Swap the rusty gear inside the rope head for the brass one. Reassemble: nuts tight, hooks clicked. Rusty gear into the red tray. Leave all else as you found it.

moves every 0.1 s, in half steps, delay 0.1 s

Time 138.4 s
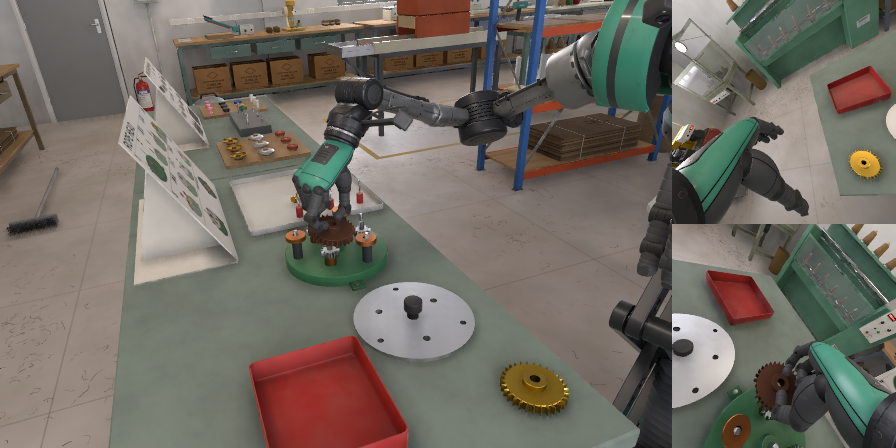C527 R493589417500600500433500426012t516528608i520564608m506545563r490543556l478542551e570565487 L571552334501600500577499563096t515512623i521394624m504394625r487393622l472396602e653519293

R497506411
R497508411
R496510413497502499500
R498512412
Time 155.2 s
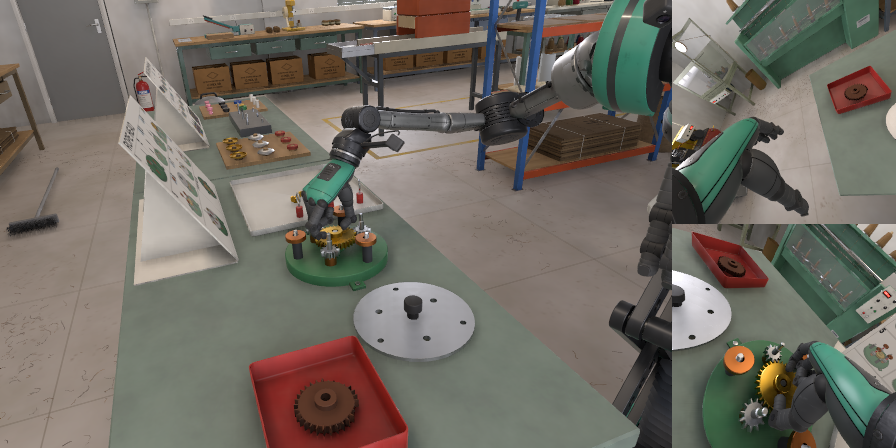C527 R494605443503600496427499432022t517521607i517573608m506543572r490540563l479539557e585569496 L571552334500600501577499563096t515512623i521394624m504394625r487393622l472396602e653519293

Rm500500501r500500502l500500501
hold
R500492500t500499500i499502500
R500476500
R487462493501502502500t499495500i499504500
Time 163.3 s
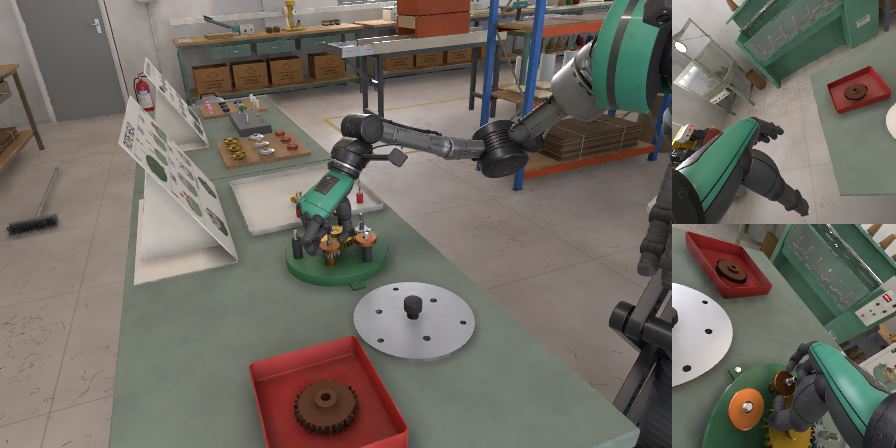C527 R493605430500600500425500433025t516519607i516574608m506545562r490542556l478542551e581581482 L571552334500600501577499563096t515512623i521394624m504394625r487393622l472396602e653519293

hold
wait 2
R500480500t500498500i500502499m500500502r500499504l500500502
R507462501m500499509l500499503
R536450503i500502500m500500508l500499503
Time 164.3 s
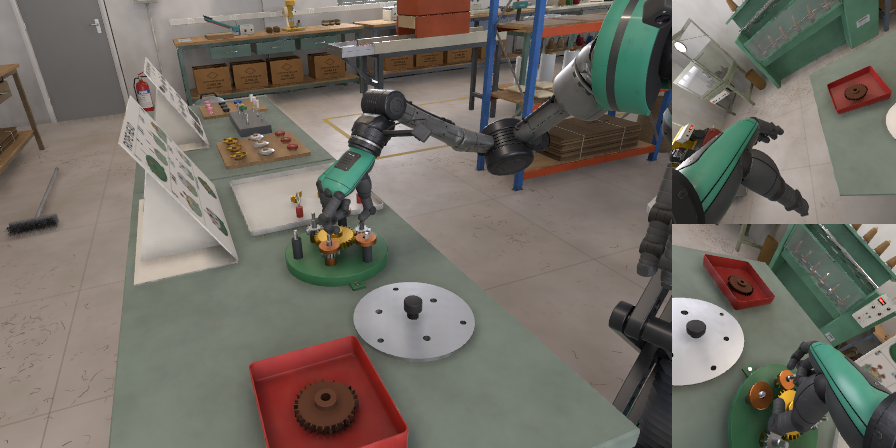C527 R506594431499600500425499434030t516516607i516578608m506544573r490540564l478539558e590582486 L572552334500600501577499563096t515512623i521394624m504394625r487393622l472396602e653519293

R510510501m500500501
R491518500r500500501
R489514501
hold
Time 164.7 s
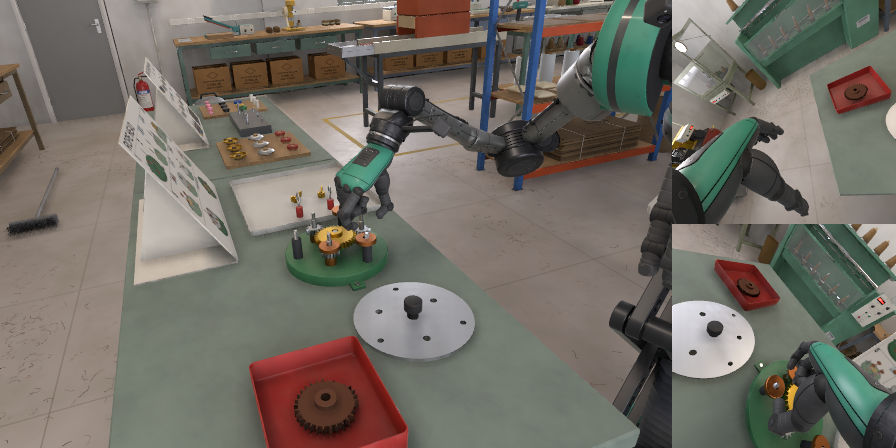C527 R509595431500600500425500434030t516516607i516578608m506544574r490540566l479539559e591583486 L571552334501600501577499563096t515512623i521394624m504394625r487393622l472396602e653519293

hold
hold
hold
R500516500
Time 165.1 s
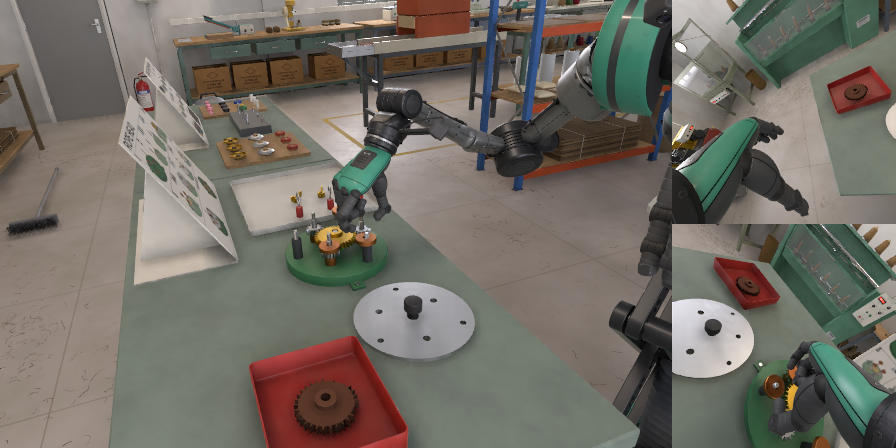C527 R509596431500600500425500434030t516516607i516578608m506544574r490540566l479539559e591583486 L572552334500600501577499563096t515512623i521394624m504394625r487393622l472396602e653519293

R502532499
R502536499
R500526500
R500518500
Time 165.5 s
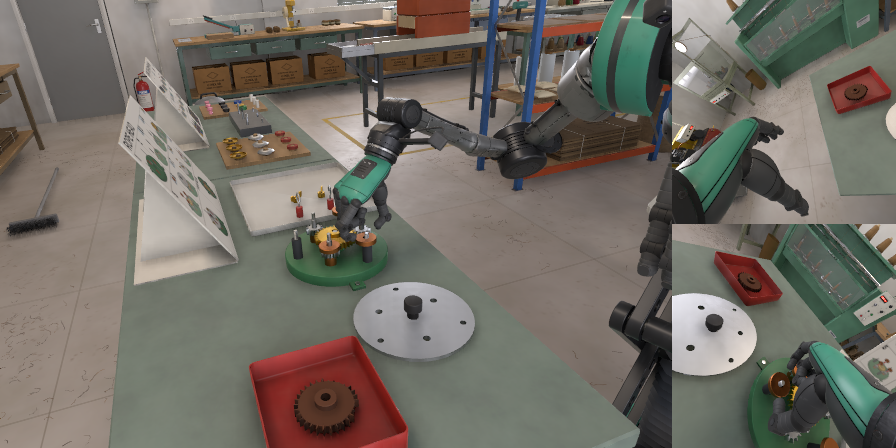C527 R509601431500600500425500434030t516516607i516578608m506544574r490540566l479539559e594584486 L571552334500600501577499563096t515512623i521394624m504394625r487393622l472396602e653519293

R500510500
R500504500
hold
Rt500502500i500497500
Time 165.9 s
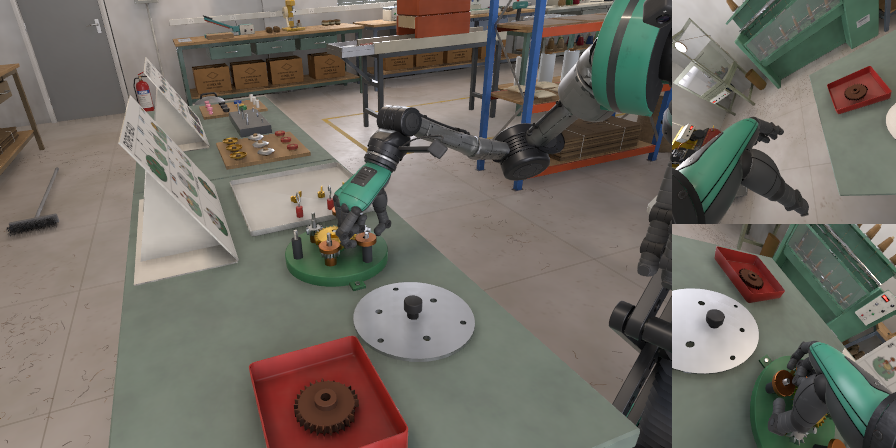C527 R508603431500600500425500434030t516516607i516578608m506544574r490540566l479539559e594584486 L571552334500600501577499563096t515512623i521394624m504394625r487393622l472396602e653519293

Rt501508500i501492500
Rt501512500i501488500
Rt500504500i500499500
Rt500501498i500498498m500500499r500500499l500500499
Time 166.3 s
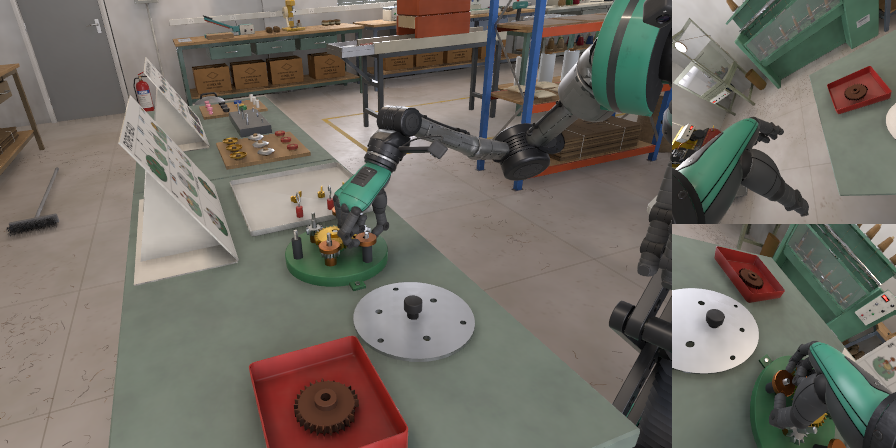C527 R508603431500600500425500434020t517523607i517571608m506544574r490540566l479539559e594584486 L571552334500600501577499563096t515512623i521394624m504394625r487393622l472396602e653519293

Rt500505497i501494496m500500497r500500497l500500497
Rt501507497i502492496l501500497
Ri501493498m500500497r500500497
Rt501509498i501492499m500500497r500500497l501501498
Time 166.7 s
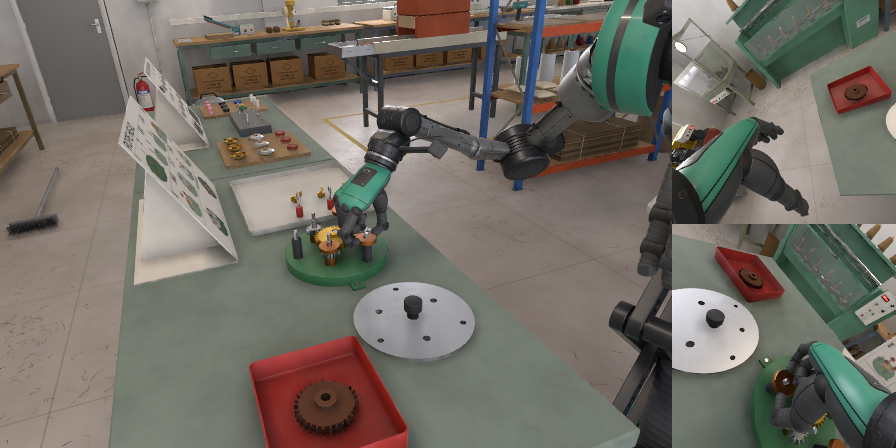C527 R508603431500600500425500434019t517523606i517571606m506544571r490540563l479539557e594584486 L571552334500600501577499563096t515512623i521394624m504394625r487393622l472396602e653519293

Rm500500497l501501498
Ri501491498m500500497r500500497l500500498
Rt501510497m500500497l500500498
R500490500m500500497r500501497l500500498e499504494
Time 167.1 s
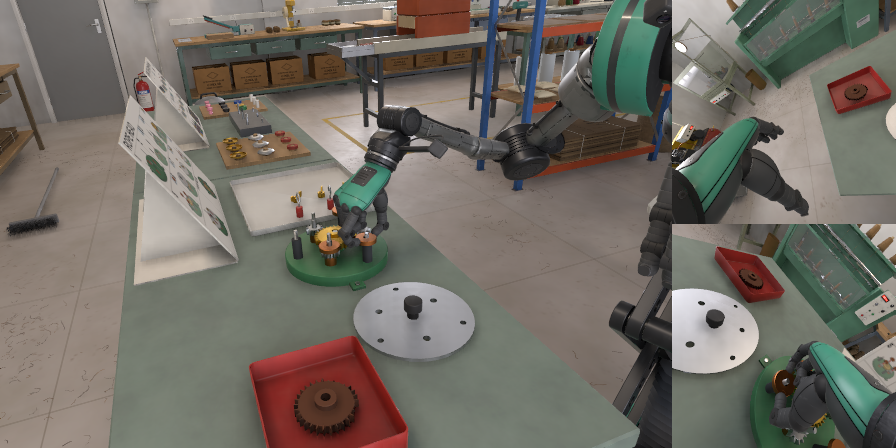C527 R508603431500600500425500434019t517523606i517570607m506544567r490540560l479540554e594584486 L572552334500600501577499563096t515512623i521394624m504394625r487393622l472396602e653519293

R500478500
R500462500m500500497r500501498l500501498
R501452506500498500500
R501458536500486500500
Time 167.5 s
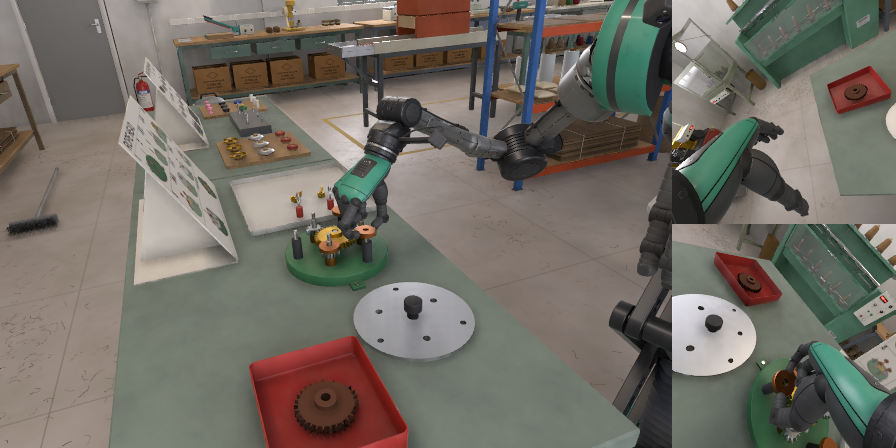C527 R508597432500600500425500434019t517523607i517570607m506544563r490541557l478541551e592584485 L571552334500600501577499563096t515512623i521394624m504394625r487393622l472396602e653519293

R503474569500472500500m500501499r500501499l500501499
R505488581500468500500
R502494572500470500500
R495506541500482500500r499502499
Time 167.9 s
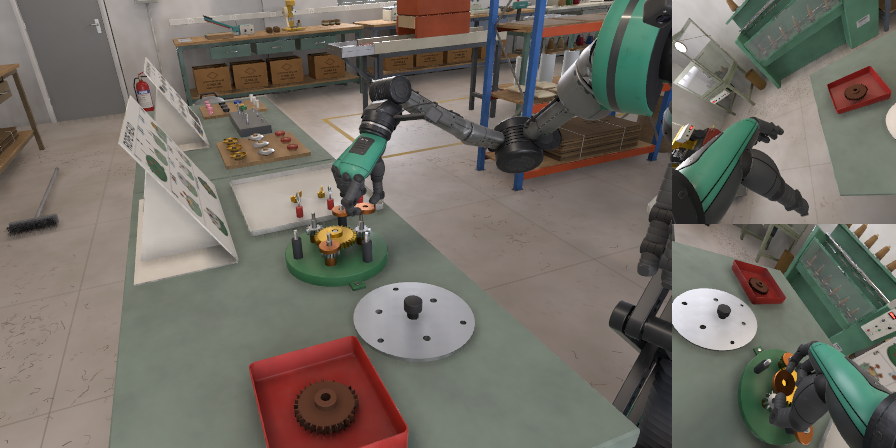C527 R509593444500600500438500422019t517523607i517570607m506545562r490542556l478542551e593581488 L571552334500600501577499563096t515512623i521394624m504394625r487393622l472396602e653519293

R490516515
R491516500
R495508498
R497500499
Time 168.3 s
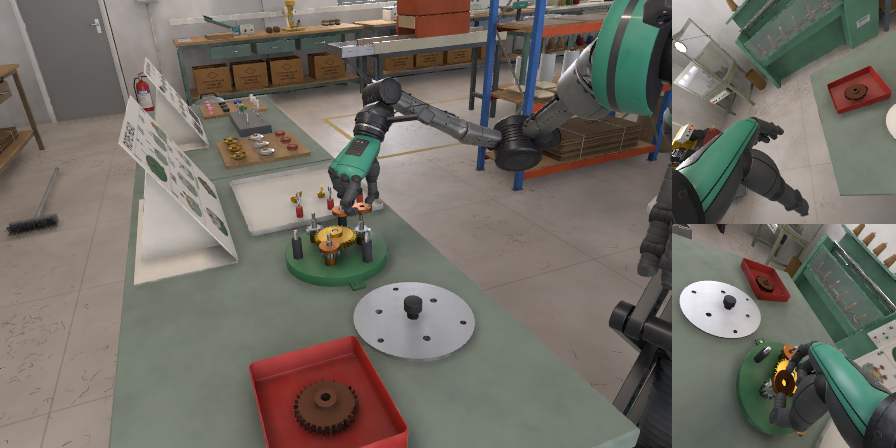C527 R507596447500600500442500419020t517523607i517570607m506545562r490543556l478542550e593581489 L571552334500600501577499563096t515512623i521394624m504394625r487393622l472396602e653519293

hold
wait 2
R498500501504500498500
R496504502506500499500
R498508501
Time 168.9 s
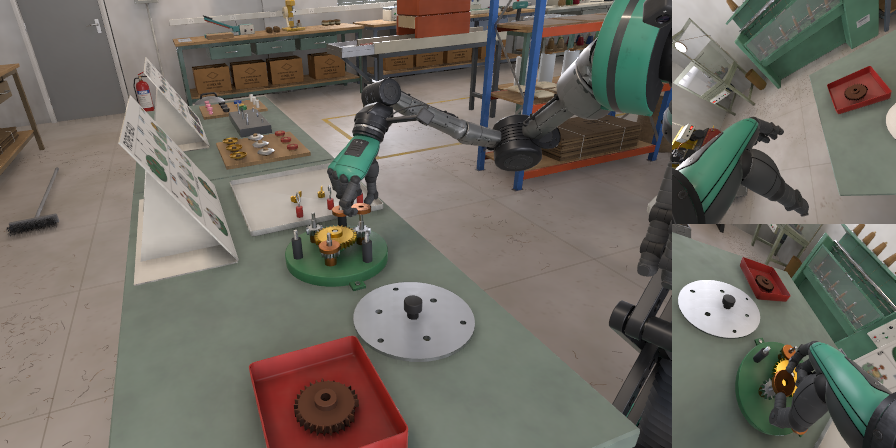C527 R507596448500600501442501419020t517523607i517570607m506545562r490543556l478542550e592580489 L571552334500600501577499563096t515512623i521394624m504394625r487393622l472396602e653519293

R500514500
R500522500
R500528500
R500530500
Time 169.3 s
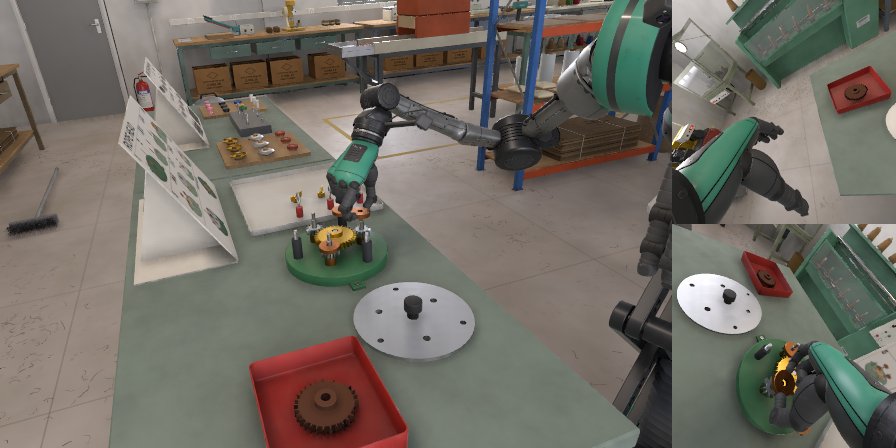C527 R507599448500600503442502419020t517523607i517570607m506545562r490543556l478542550e593581489 L571552334500600501577499563096t515512623i521394624m504394625r487393622l472396602e653519293

R500528500
R502522499
R500512500t501507498i501493498
R500504500t500502499i500498499
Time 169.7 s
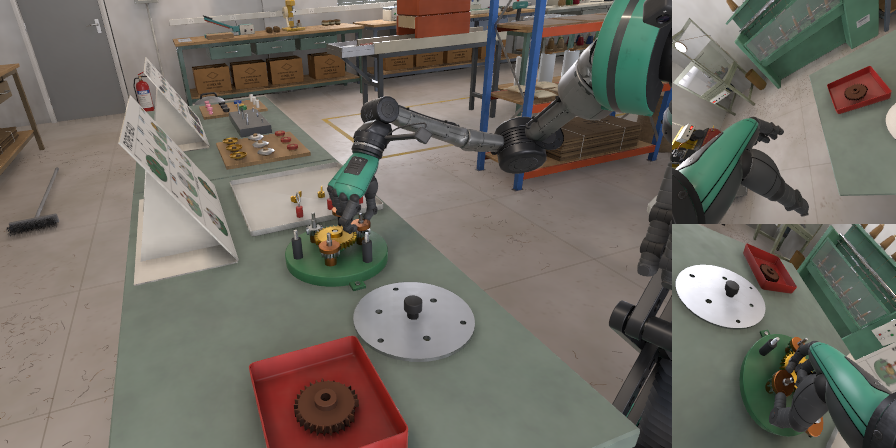C527 R507605448500600503442502419019t517523607i517570607m506545562r490543556l478542550e595582489 L571552334500600501577499563096t515512623i521394624m504394625r487393622l472396602e653519293

Rt500499500i500501500
Rt500499500
Rt500498500i500502500
Rt500497500i500502500
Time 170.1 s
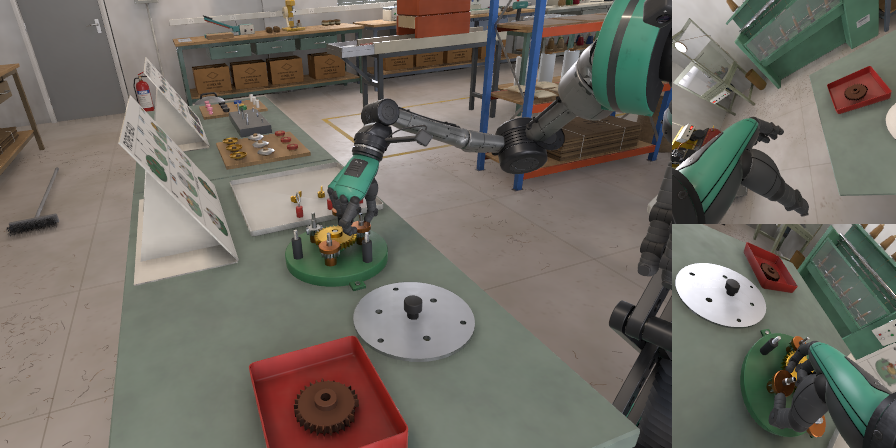C527 R507605448500600503442502419021t517522607i517571608m506545562r490543556l478542550e595582488 L572552334500600501577499563096t515512623i521394624m504394625r487393622l472396602e653519293

Rt499496500i499504500
Rm500499503r500498502l500499502
Rm500498507r500499504l500499503
Rm500499508r500498507l501498506
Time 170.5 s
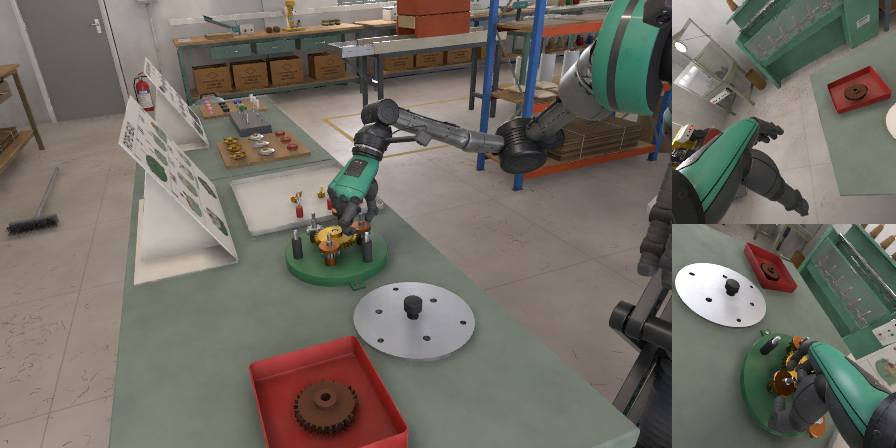C527 R507605448500600503442502419027t516518607i516575608m506545563r490543556l478542551e595582488 L571552334500600501577499563096t515512623i521394624m504394625r487393622l472396602e653519293

Rm500500507l501499503
Rm500500505r500500504
Rm500500503r500500502l500500502
Rr500500502
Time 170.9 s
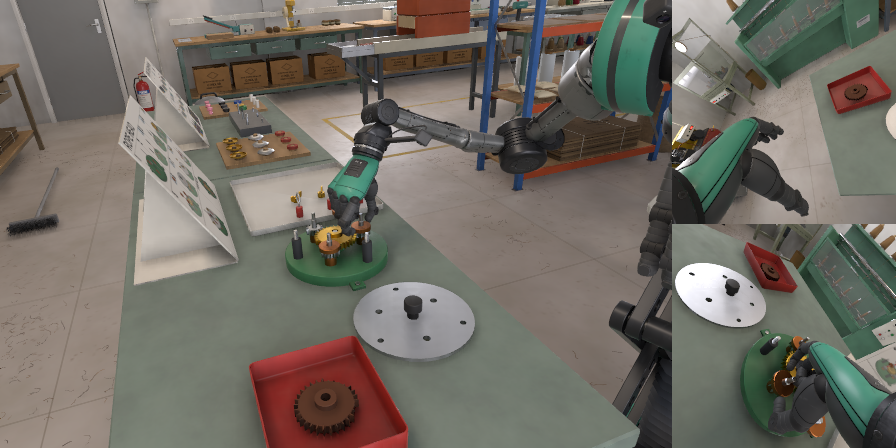C527 R507605448500600503442502419027t516518607i516576608m506543572r490541563l478540556e595582488 L571552334500600501577499563096t515512623i521394624m504394625r487393622l472396602e653519293

Rr500500502
R500498500t500498500i500502500l500500502
R500486500r500499501
R501476502500502500500l501500501
R498470505498512501500l501500501
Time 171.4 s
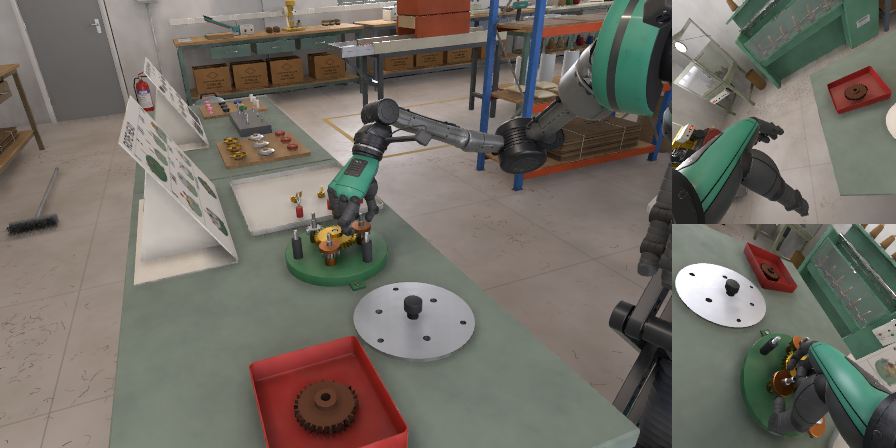C527 R507604448500600503442502419029t516516607i516577608m506543574r490540566l478540559e594582489 L571552334500600501577499563096t515512623i521394624m504394625r487393622l472396602e653519293

R496474509498524501500
R492476515500532500500
R490478519500534500500
R487480525498532501500
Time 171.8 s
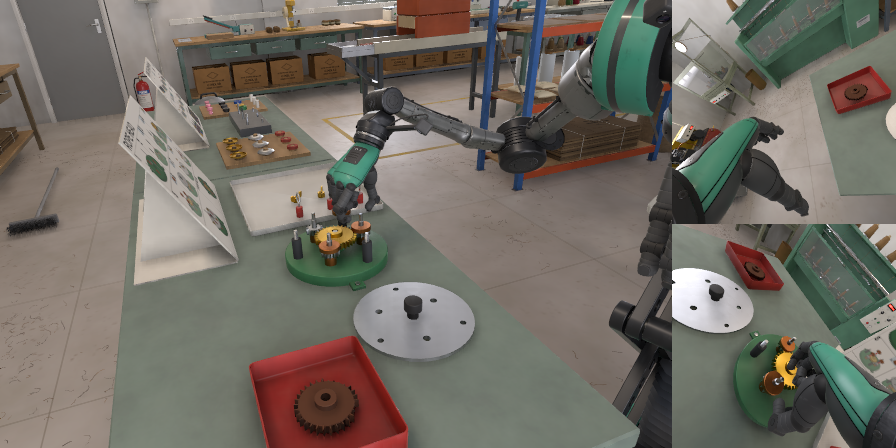C527 R506599450500600502431501428030t516516607i516578608m506543574r490540566l479540559e595582489 L572552334500600501577499563096t515512623i521394624m504394625r487393622l472396602e653519293

R486482528498532501500
R485484531498532501500
R484486529500532500500
R486486528500532500500
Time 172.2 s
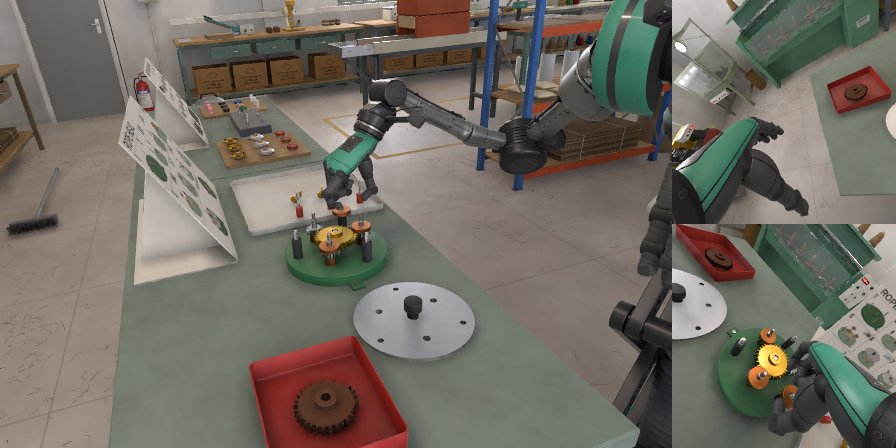C527 R503595456500600500415500448030t516516607i516578608m506543574r490540566l479540559e595582488 L571552334500600501577499563096t515512623i521394624m504394625r487393622l472396602e653519293

R488488525500532500500
R492490518500532500500
R493494513500530500500
R492504507501518502500
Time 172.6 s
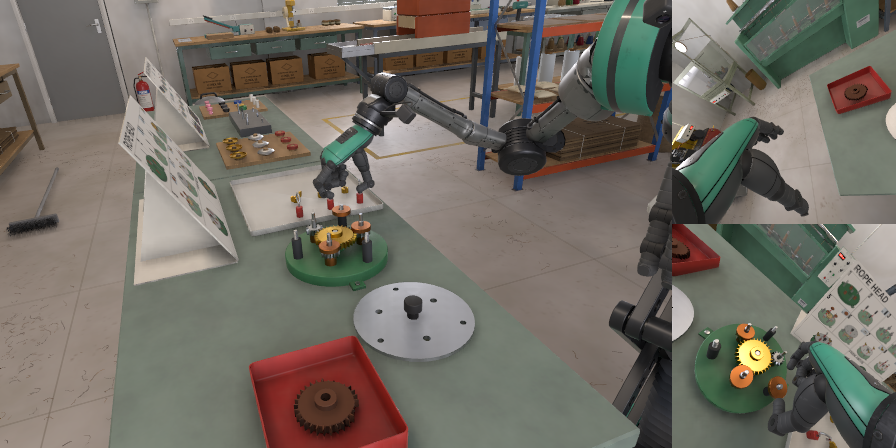C527 R501593460501600500406500466030t516516607i516578608m506543574r490540566l479540559e595583488 L571552334500600501577499563096t515512623i521394624m504394625r487393622l472396602e653519293

R491514505
R491516505
R494512506500500500500
hold
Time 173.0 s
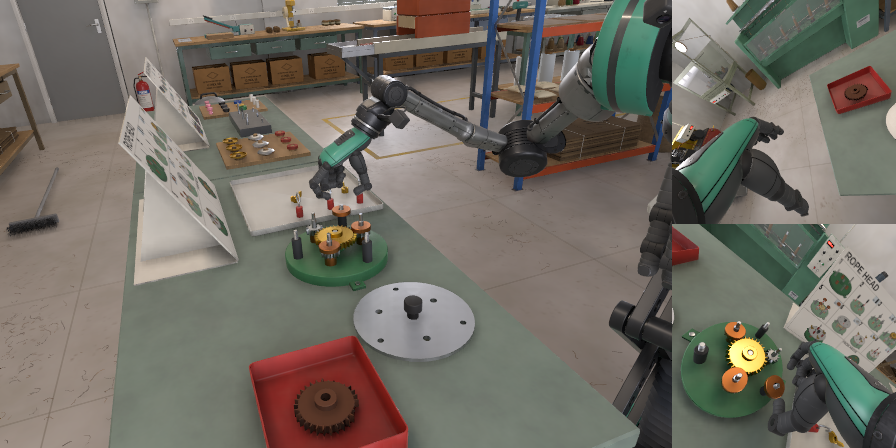C527 R499595461500600500404500474030t516516607i516578608m506543574r490540566l479540559e595583487 L571552334500600501577499563096t515512623i521394624m504394625r487393622l472396602e653519293

R498502501
hold
hold
R500514500
R501530497
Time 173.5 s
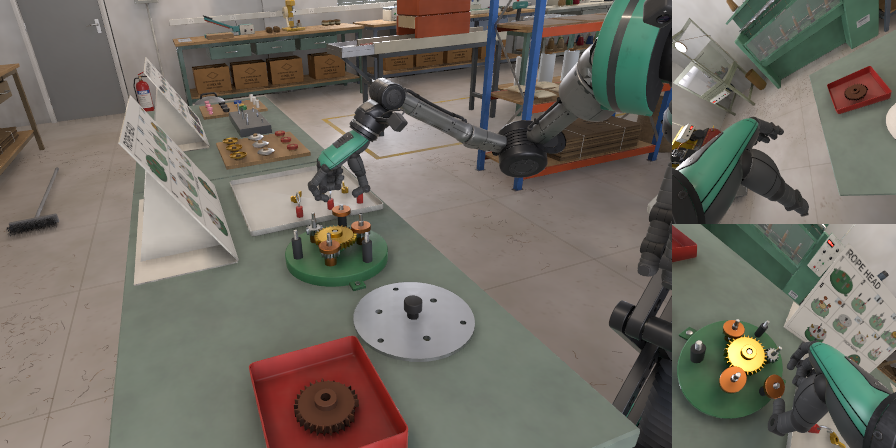C527 R498596462500600500403500474030t516516607i516578608m506543574r490540566l479540559e595583487 L571552334500600501577499563096t515512623i521394624m504394625r487393622l472396602e653519293

R502534499
R500526500
R500518500
R500512500
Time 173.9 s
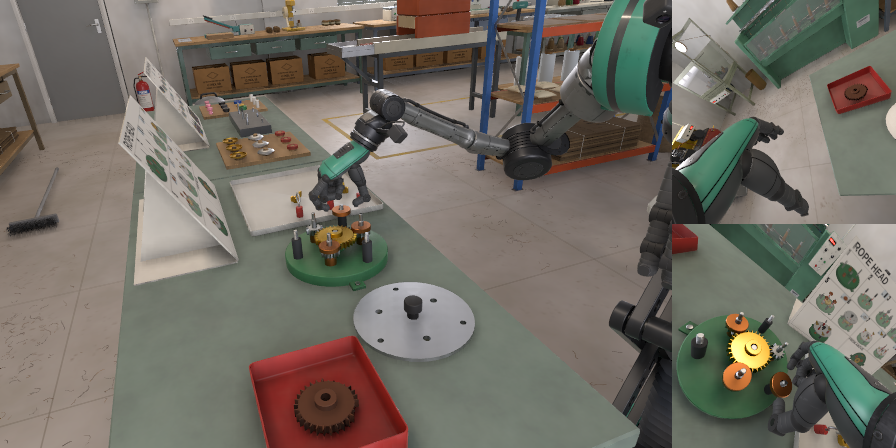C527 R498602462500600500404500474030t516516607i516578608m506543574r490540566l479540559e597585486 L571552334500600501577499563096t515512623i521394624m504394625r487393622l472396602e653519293

hold
hold
Rt500502500i500497500
Rt501508499i501492500
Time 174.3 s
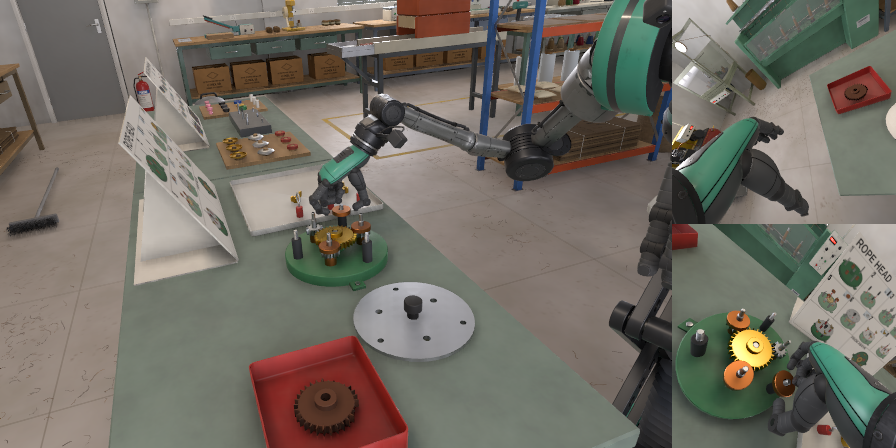C527 R498603462500600500403500474030t516516607i516578608m506543574r490540566l479540559e598585486 L571552334500600501577499563096t515512623i521394624m504394625r487393622l472396602e653519293

Rt501512499i501488500
Rt501506500i500499500
Rt500501499i500499498m500500499r500500499l500500499
Rt500504498i501495497m500500497r500500497l500500497
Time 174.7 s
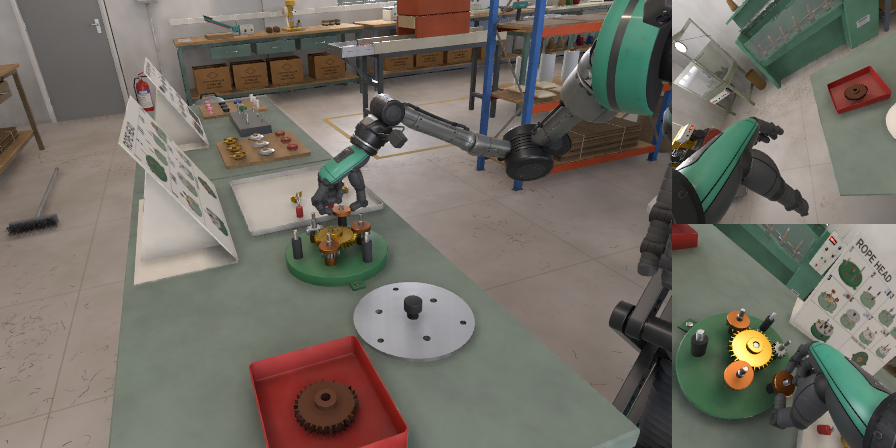C527 R498603462500600500403500474020t517522607i517571608m506543574r490540566l479540559e598585486 L572552334500600501577499563096t515512623i521394624m504394625r487393622l472396602e653519293

Rt500506498i501491497
Ri501493498m500500497r500500497l501501497
Rt501510498i501491498m500500497r500500497l501501498
Rm500500497l501501498
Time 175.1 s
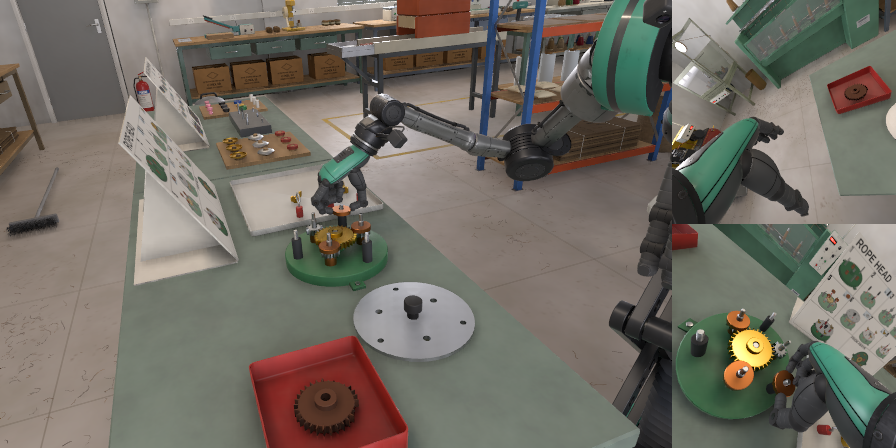C527 R498603461500600500403500474020t516522606i517570607m506543571r490540563l479540556e598585486 L571552334500600501577499563096t515512623i521394624m504394625r487393622l472396602e653519293

Rt501510497m500500497r500500497l500500498
R500500500t501508498i501493498m500500497l500500498
R500492500t501504498i501496499m500500497r500501497l500500498
R500482500m500500497l500501498
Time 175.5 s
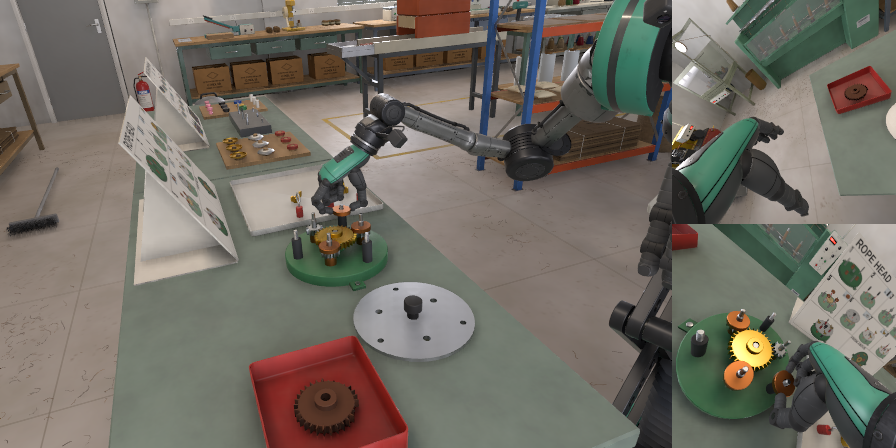C527 R498603461500600500403500474019t517523607i517570607m506544567r490540559l479541554e598585486 L572552334500600501577499563096t515512623i521394624m504394625r487393622l472396602e653519293

R500468500m500501498
R499458498498502501500i500496499r500501499
R491460491500512500500t500505499
R478468480500522500500t500506498i501495498r500501499
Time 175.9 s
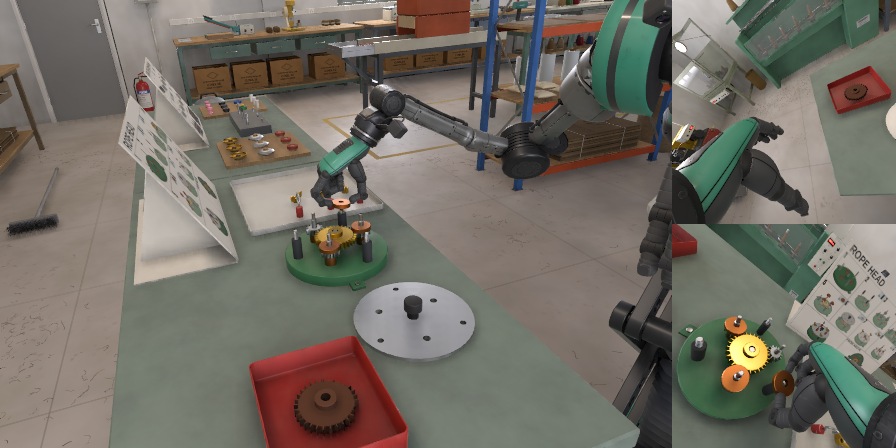C527 R498597461500600500403499475020t517523607i517570608m506544564r490541557l478542552e594583487 L571552334500600501577499563096t515512623i521394624m504394625r487393622l472396602e653519293

R462480464500528500500t500507498i501494498m500501499r500501499l500500499
R450488454500530500500t500508497i501493497
R453494455500532500500t500509497i501492497r500501499
R463498465500530500500t500510497i501491497
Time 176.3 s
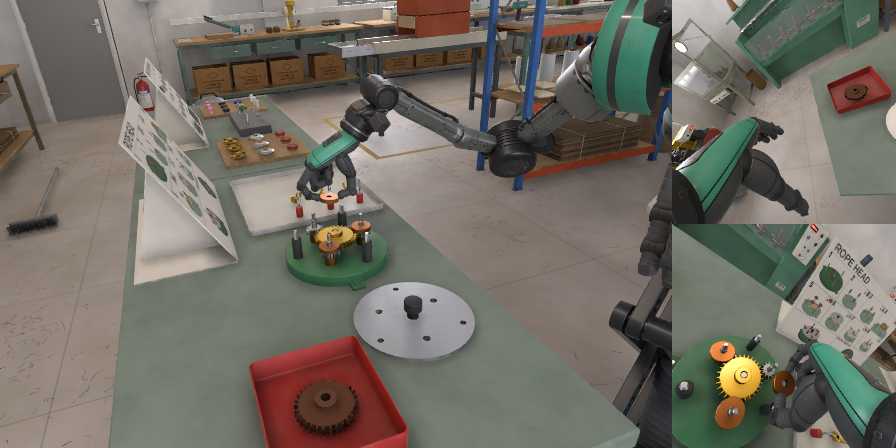C527 R491593455500600500400500492020t517523607i517570607m506545563r490542556l478542551e587582484 L572552334500600501577499563096t515512623i521394624m504394625r487393622l472396602e653519293

R476506486500520500500
R486514503t501511496
R493514508
R498508505
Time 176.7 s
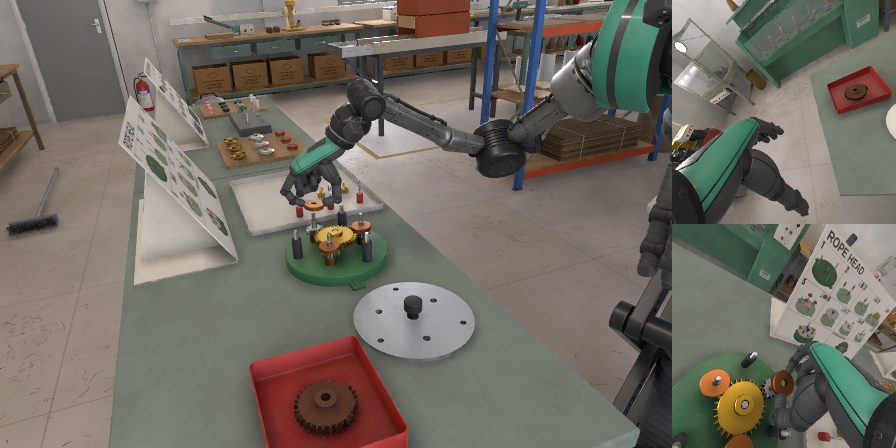C527 R485594451501600500400501507020t516523607i517570607m506545563r490543556l478542551e581580481 L571552334500600501577499563096t515512623i521394624m504394625r487393622l472396602e653519293

R499502503
hold
hold
hold
R500502500504500495500
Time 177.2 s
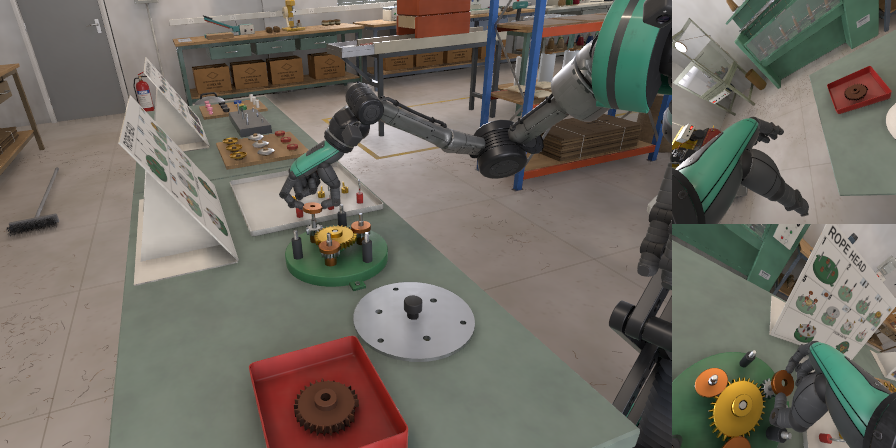C527 R485596452500600500400500506020t516523607i517570607m506545563r490543556l478542551e581581481 L571552334500600501577499563096t515512623i521394624m504394625r487393622l472396602e653519293

R500506500509500491500
R498510501
R498514501
R500520500
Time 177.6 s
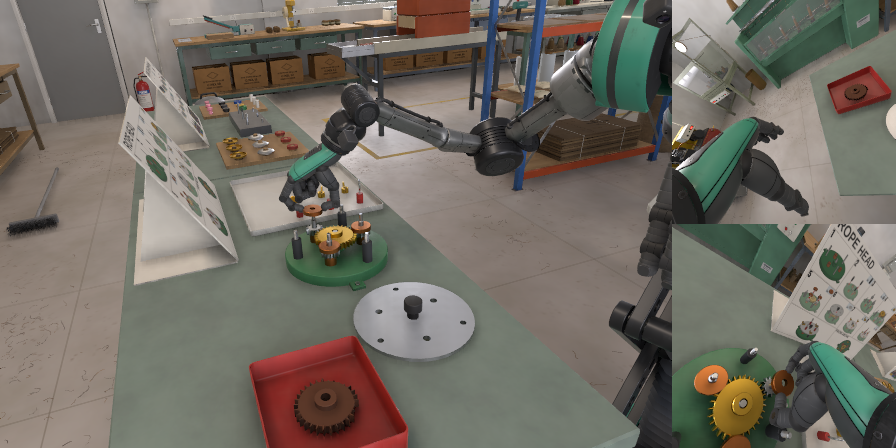C527 R485598452505600504400504507020t516523607i517570607m506545563r490543556l478542551e579579481 L571552334500600501577499563096t515512623i521394624m504394625r487393622l472396602e653519293

R502526499
R502530499
R500530500
R500522500
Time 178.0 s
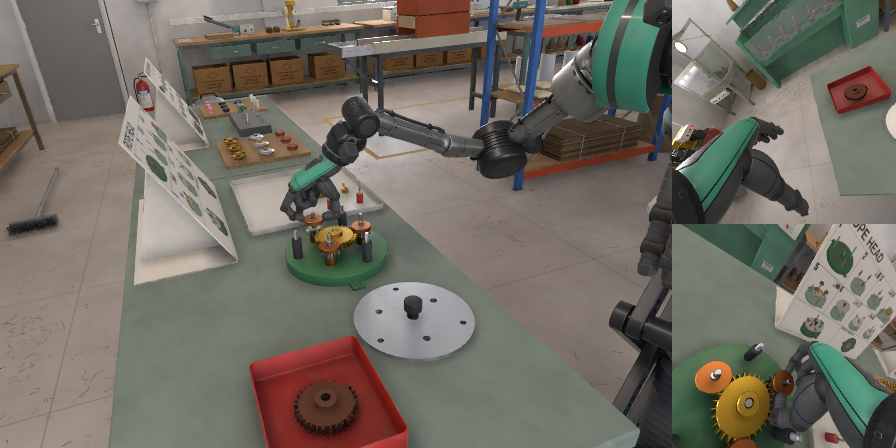C527 R485603452504600504400504507020t516523607i517570607m506545563r490543556l478542551e581581481 L571552334500600501577499563096t515512623i521394624m504394625r487393622l472396602e653519293

R500512500t501508497i501493498
R500504500t500503499i500498499
Rt500499500i500501500
Rt500498500i500501500
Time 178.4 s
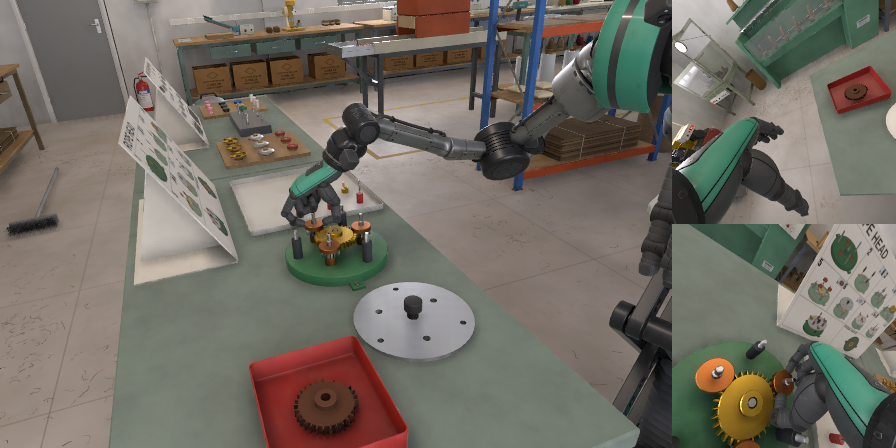C527 R485605452504600504400504507020t516523606i517571607m506545563r490543556l478542551e582582481 L572552334500600501577499563096t515512623i521394624m504394625r487393622l472396602e653519293

Rt500497500i500502500
Rt500497500i500502500
Rt499496501i499504500
hold
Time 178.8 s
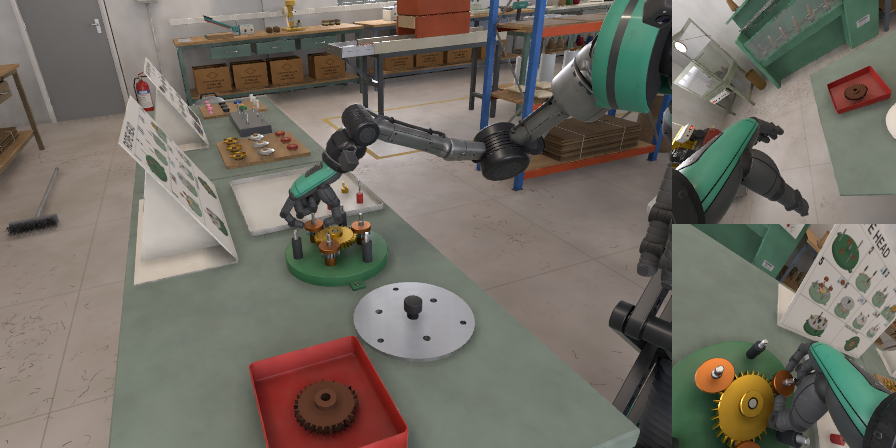C527 R485606452504600504400504507025t516520606i517573608m506545563r490543556l478542551e582582480 L571552334500600501577499563096t515512623i521394624m504394625r487393622l472396602e653519293

Rt500499500m500499504r500498502l500499501
Rm500499506r500498506l501498505
Rm500500506l501498505
Rm500501504r500500504
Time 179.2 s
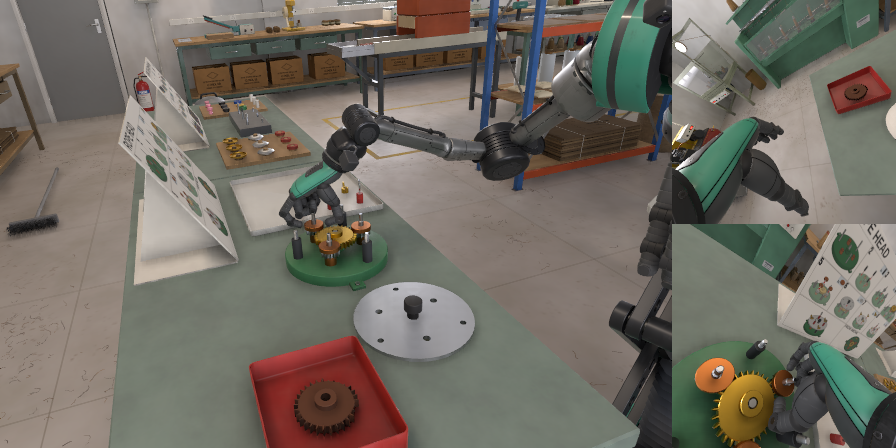C527 R485606452504600504400504507027t516518607i516576608m506544568r490541561l479539555e582582480 L571552334500600501577499563096t515512623i521394624m504394625r487393622l472396602e653519293

Rm500499504r500500502l500500502
R500496500t500498500i500502500r500500502l500500502
R500486500m500499503r500500502
R500472500r500500502l500500502
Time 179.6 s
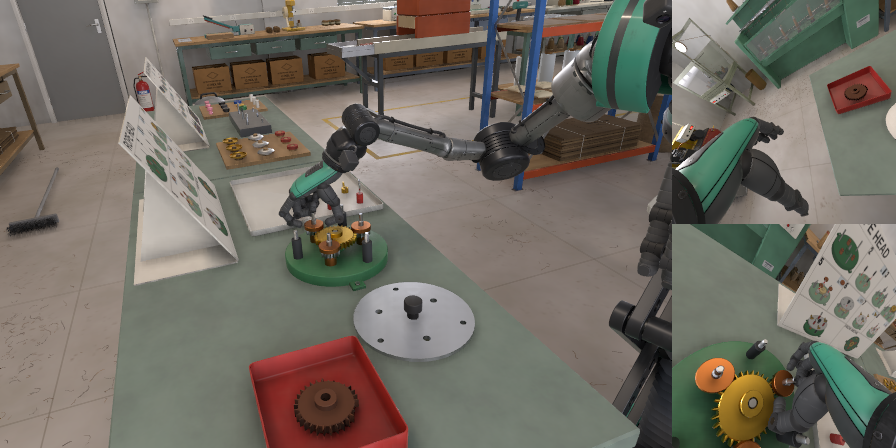C527 R485605452504600504400504507029t516517607i516577608m506544572r490541563l478539557e582581481 L571552334500600501577499563096t515512623i521394624m504394625r487393622l472396602e653519293

R500456500r500500502
R501442502m500500501
R501440502l501500501
R502446499r500500501
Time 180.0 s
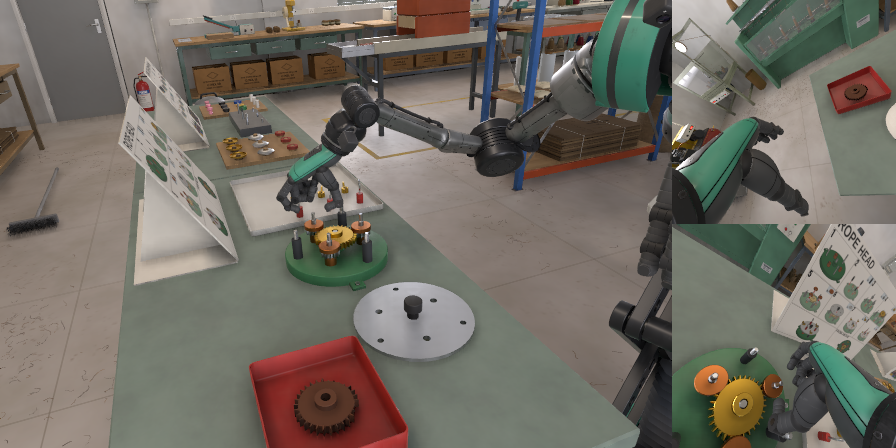C527 R485594452504600504400504507029t516516607i516578607m506544574r490541565l478539559e578579481 L571552334500600501577499563096t515512623i521394624m504394625r487393622l472396602e653519293

R502468499
R500488500
hold
hold
hold
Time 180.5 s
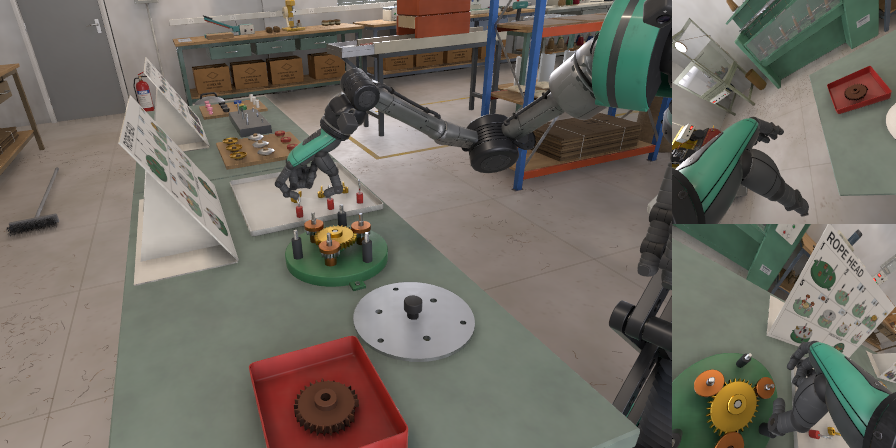C527 R485590452504600504400504507029t516516607i516578607m506544574r490541566l479539559e577577481 L571552334500600501577499563096t515512623i521394624m504394625r487393622l472396602e653519293

Rt500498504i500503506m500500505
Rt503491512i501512514m499505522
Rt500482516i502522516m498528544
Rt497478512i504522509m499551543
Rt498482505i506510503m501554526
